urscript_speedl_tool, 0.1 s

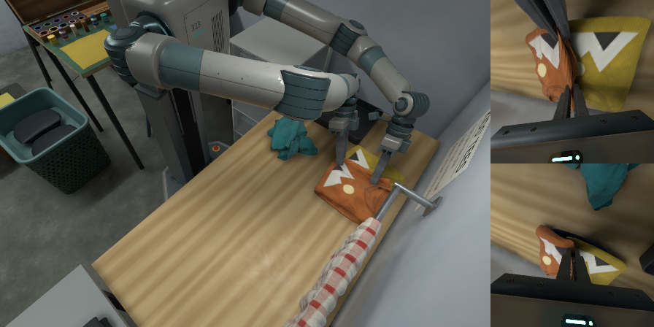R 333 758 545, 10 88 -46, 62 30 72, 7. L 430 757 465, -15 90 -41, 60 41 68, 8. Base. Camera 1608, 0 82 57, 100 0 0

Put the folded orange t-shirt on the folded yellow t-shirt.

speedl(in_tool([-0.033, -0.015, -0.060, -0.11, 0.00, 0.05]), a=5) # right
rq_move(246) # right
speedl(in_tool([-0.019, -0.022, -0.064, 0.00, 0.00, 0.00]), a=5) # left
rq_move(245) # left
set_base([0.000, 0.000, 0.00])
